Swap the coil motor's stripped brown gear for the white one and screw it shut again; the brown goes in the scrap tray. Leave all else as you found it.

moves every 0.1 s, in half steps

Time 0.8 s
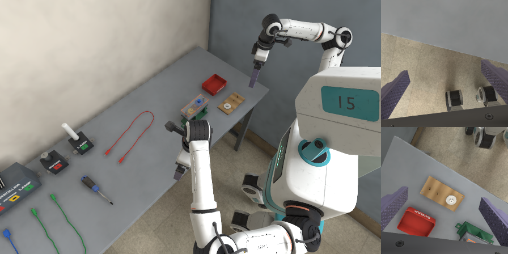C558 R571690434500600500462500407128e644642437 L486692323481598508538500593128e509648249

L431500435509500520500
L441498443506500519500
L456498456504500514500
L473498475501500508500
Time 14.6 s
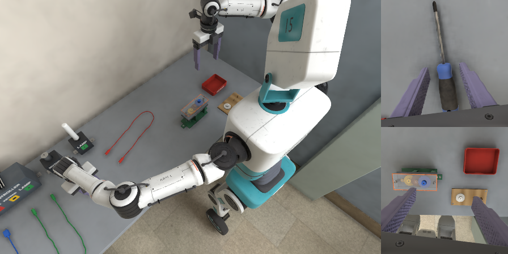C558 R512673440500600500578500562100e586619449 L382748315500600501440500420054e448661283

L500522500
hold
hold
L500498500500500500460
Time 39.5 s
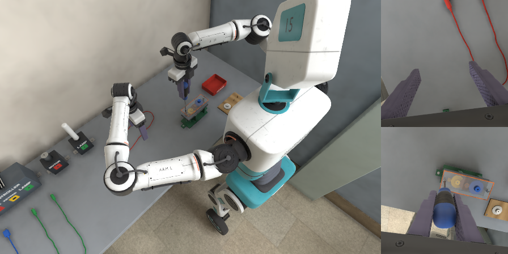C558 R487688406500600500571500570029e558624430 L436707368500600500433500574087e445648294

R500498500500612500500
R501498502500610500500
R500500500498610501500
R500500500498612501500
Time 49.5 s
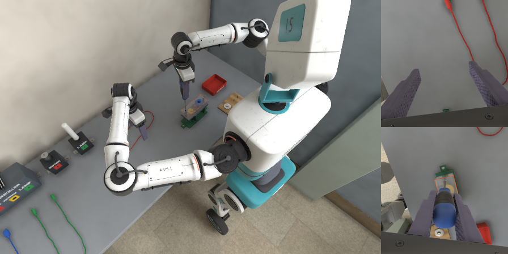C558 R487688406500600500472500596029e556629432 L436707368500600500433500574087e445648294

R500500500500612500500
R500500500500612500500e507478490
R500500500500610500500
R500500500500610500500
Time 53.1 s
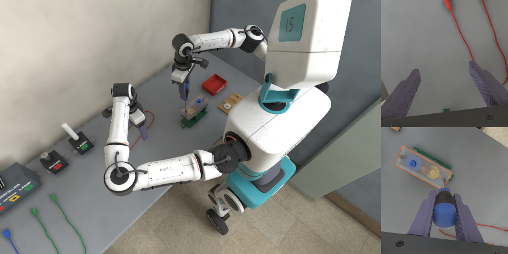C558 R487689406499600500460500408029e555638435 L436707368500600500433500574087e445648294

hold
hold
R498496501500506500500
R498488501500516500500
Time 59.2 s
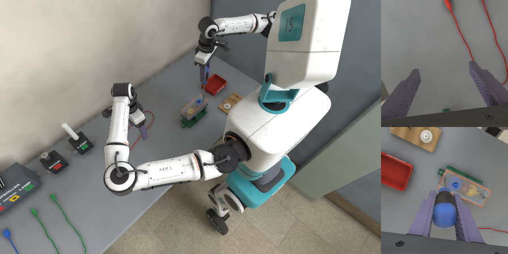C558 R510688430499600501445500416029e580635455 L436707368500600500433500574087e445648294

R500498500500608500500
R500500500500610500500
R499500498498610501500
R500500500498610501500e506478493
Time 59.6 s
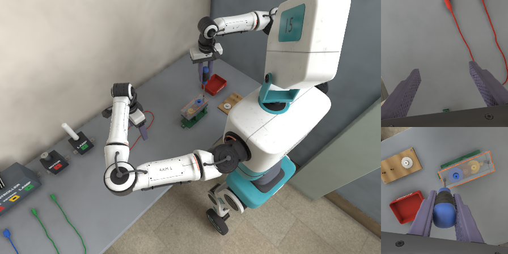C558 R510688430500600501401500485029e581631454 L436707368500600500433500574087e445648294

R500498500500612500500
R500498500500612500500
R500500500500610500500
R500500500500610500500e504476489
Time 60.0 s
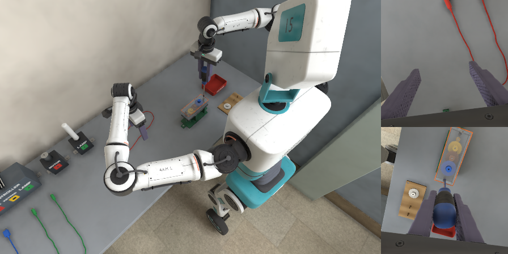C558 R510688430500600500424500565029e582627452 L436707368500600500433500574087e445648294

R500498500500610500500
R500498500500612500500
R500500500498612501500
R500500500500610500500
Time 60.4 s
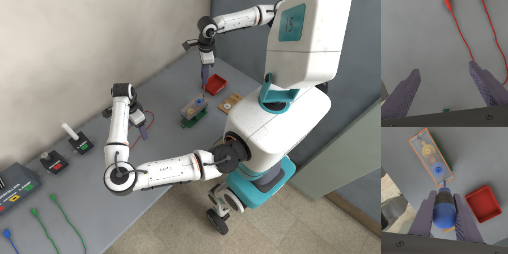C558 R510688430500600499499501600029e583622450 L436707368500600500433500574087e445648294

R500500500500610500500
R500498500500612500500
R500500500500612500500
R500500500499610498500
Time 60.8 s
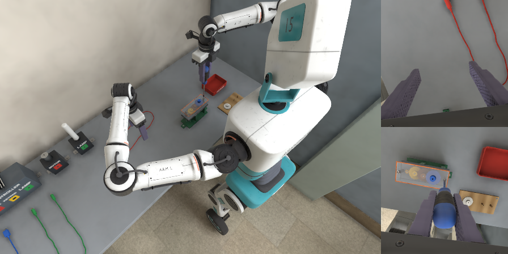C558 R510688430500600499575501566029e584617447 L436707368500600500433500574087e445648294

R500498500499610498500
R500498500500610500500e504468474
R500500500500610500500
R500500500500604500500
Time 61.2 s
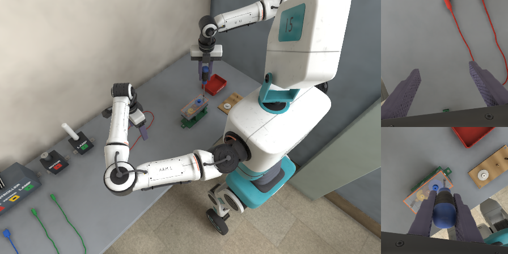C558 R510688430499600499599501487029e585610441 L436707368500600500433500574087e445648294

R500508500500564500500
R500512500500514500500
R500508500500456500500
R500504500500408500500
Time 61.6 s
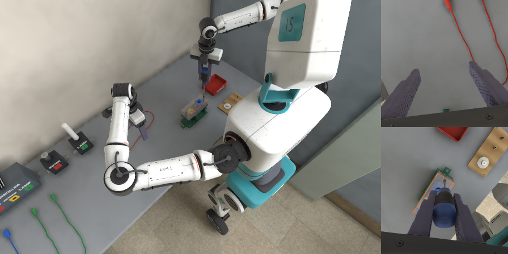C558 R510690430499600499597501474029e584610441 L436707368500600500433500574087e445648294

R500502500500390500500
R500502500500386500500e499528522
R500502500498386501500
R500502500498386501500
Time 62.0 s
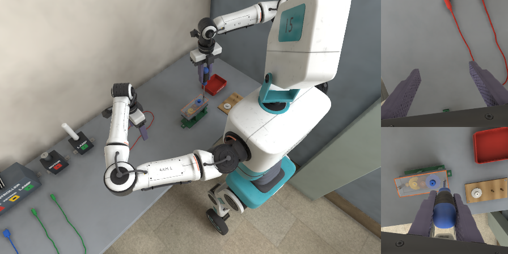C558 R510690430500600499583500556029e583616446 L436707368500600500433500574087e445648294

R500502500500386500500
R500502500500386500500e496524515
R500502500498386501500
R500502500498388501500
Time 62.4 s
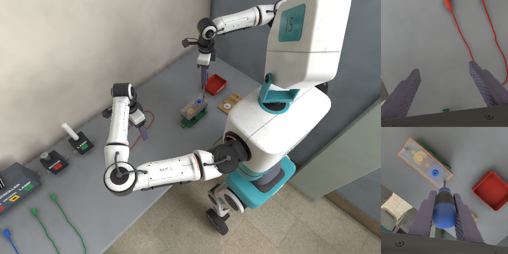C558 R510690430501600500510500599029e582622450 L436707368500600500433500574087e445648294

R500502500498388501500e500516509
R500502500500386500500
R500502500500386500500
R500502500498388501500e499522512
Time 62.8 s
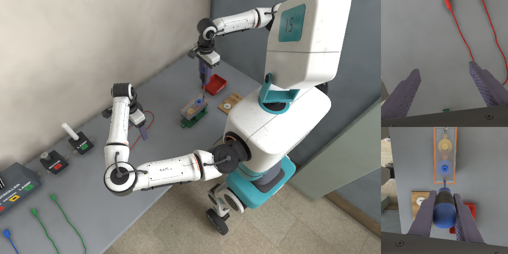C558 R510690430501600501430500572029e581626452 L436707368500600500433500574087e445648294

R501502502498388501500
R500502500500386500500
R500502500500386500500
R500502500500388500500e499518507
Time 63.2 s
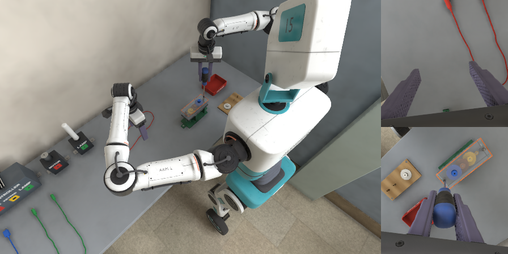C558 R510690430500600501400500493029e581631454 L436707368500600500433500574087e445648294

R500502500500388500500
R500502500500388500500
R500502500500388500500
R500502500500394500500
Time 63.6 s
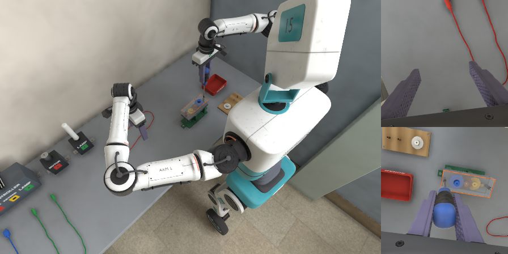C558 R510690430499600501440500420029e580636455 L436707368500600500433500574087e445648294

R500502500500434500500
R500502500500478500500
Re502494499
hold
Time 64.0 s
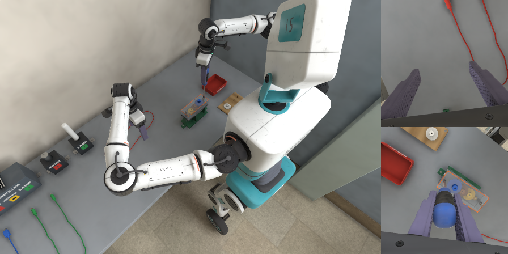C558 R510690430499600501466500406029e580637456 L436707368500600500433500574087e445648294

hold
R500494500500508500500
R500488500500522500500
R500490500500560500500
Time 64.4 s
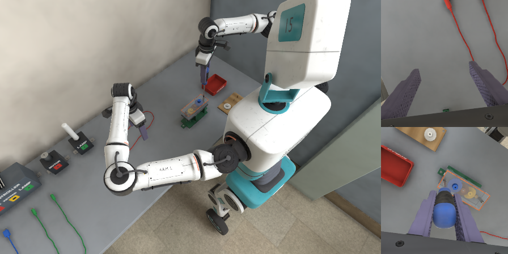C558 R510688430499600501459500409029e580636455 L436707368500600500433500574087e445648294

R500496500500594500500
R500498500498608501500
R500500500498610501500e506478493
R500498500500610500500
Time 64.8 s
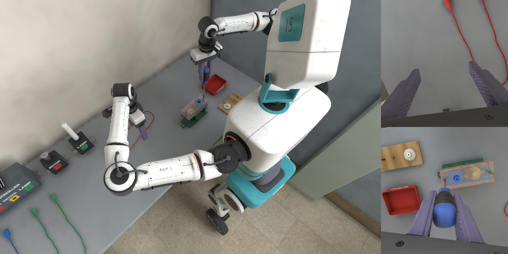C558 R510688430499600500407500464029e581632454 L436707368500600500433500574087e445648294

R500498500500612500500
R499500498500612500500
R500500500500610500500e502476490
R500500500498610501500
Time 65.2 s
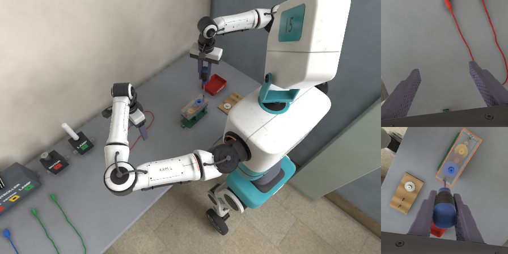C558 R510688430500600501412500547029e582627452 L436707368500600500433500574087e445648294

R500498500498612501500
R500500500500612500500
R500500500500610500500e503472483
R500500500500610500500
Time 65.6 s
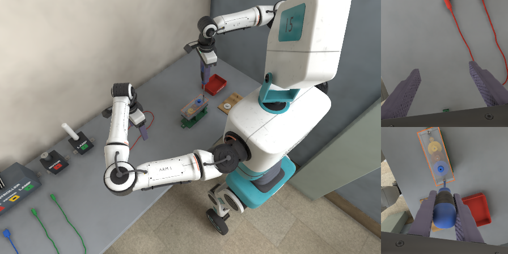C558 R510688430500600500478500597029e583622450 L436707368500600500433500574087e445648294

R500498500500612500500
R500498500499612498500
R500498500500610500500
R500500500500610500500e506470480
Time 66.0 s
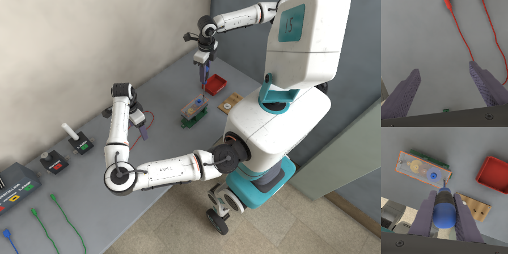C558 R510688430500600499559501581029e584617446 L436707368500600500433500574087e445648294

R500500500500610500500
R500498500500610500500
R500498500500612500500
R500500500499612498500e500470471
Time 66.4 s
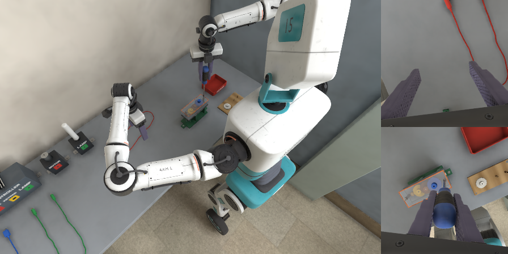C558 R510688430499600499600501508029e585610441 L436707368500600500433500574087e445648294

R500502500499602498500
R500506500500562500500
R500512500500514500500
R500510500500456500500
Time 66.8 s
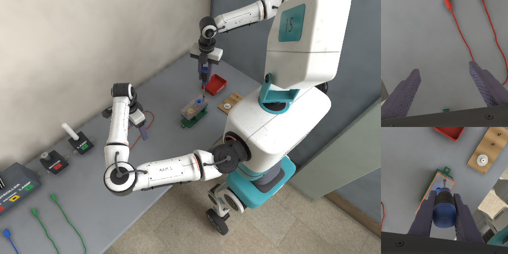C558 R510689430499600499592500461029e584607438 L436707368500600500433500574087e445648294

R500504500500408500500
R500502500500390500500
R500502500498386501500e501528526
R501502502498386501500
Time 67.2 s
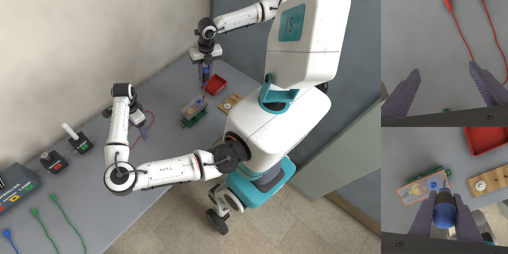C558 R510690430500600499593500536029e584613443 L436707368500600500433500574087e445648294

R500502500500386500500
R500502500500386500500
R500502500498386501500
R501502502498386501500e499526518
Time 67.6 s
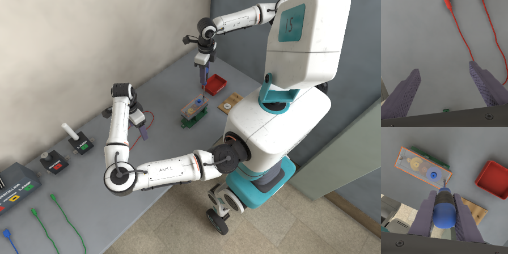C558 R510690430501600500532500595029e583619448 L436707368500600500433500574087e445648294

R500502500498386501500
R500502500500386500500
R500502500500386500500
R501502502498388501500e500522513
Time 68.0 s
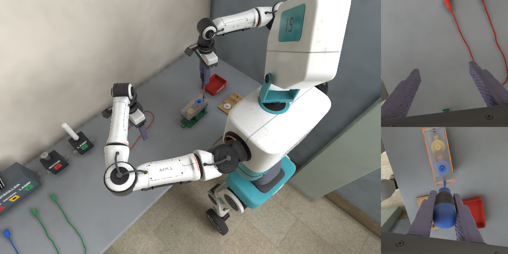C558 R510689430501600501448500585029e582625451 L436707368500600500433500574087e445648294

R501502502498388501500
R500502500500388500500
R500502500500388500500
R500502500500386500500
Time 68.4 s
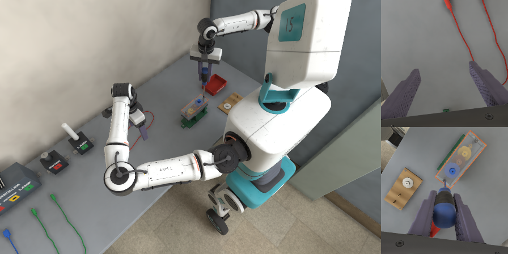C558 R510689430500600501401500516029e581630453 L436707368500600500433500574087e445648294

R500502500500386500500e499518507
R500502500500388500500
R500502500500388500500
R500502500500386500500
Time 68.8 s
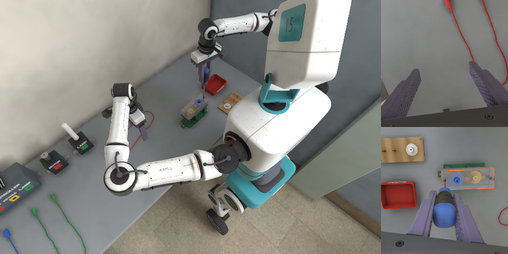C558 R510689430499600501424500435029e580634455 L436707368500600500433500574087e445648294

R500502500500394500500
R500502500500436500500e501506502
R500502500500478500500
hold
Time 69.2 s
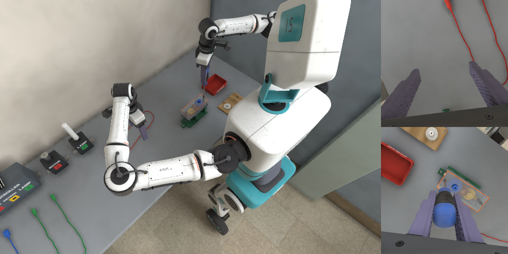C558 R510689430499600501466500406029e580636455 L436707368500600500433500574087e445648294

hold
R498494501500510500500
R498488501500524500500
R500490500500558500500
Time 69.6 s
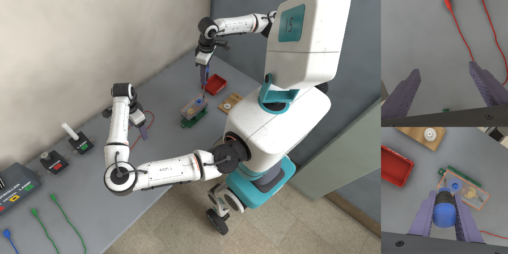C558 R510688430499600501459500409029e580635455 L436707368500600500433500574087e445648294

R502496499500594500500
R500498500498608501500
R500500500498610501500e504478494
R500498500500612500500
